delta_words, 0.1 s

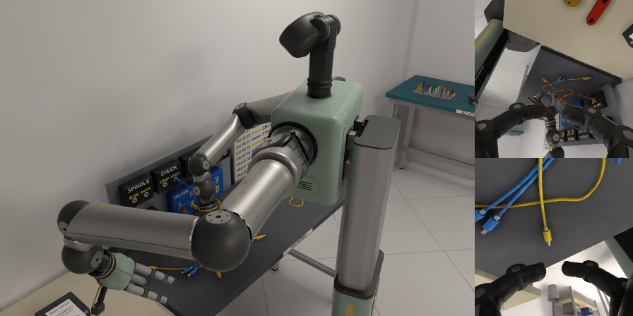R -87 994 1159, 18 92 -36, 95 -7 30, 16, tips 0 -18 129, 23 101 130, 0 16 131, -23 102 129. L -266 749 773, 19 83 52, -94 1 33, 17, tips 0 18 129, 23 -103 129, 0 -16 131, -23 -103 129. Base. Camera 1077, -1 47 88, 100 2 0

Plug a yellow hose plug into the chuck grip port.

R down 37 near 1 tipaway 0t500499500i500502499m500500500r500500500 L right 0t500500500i500501500m500500500r500500500 B500500500
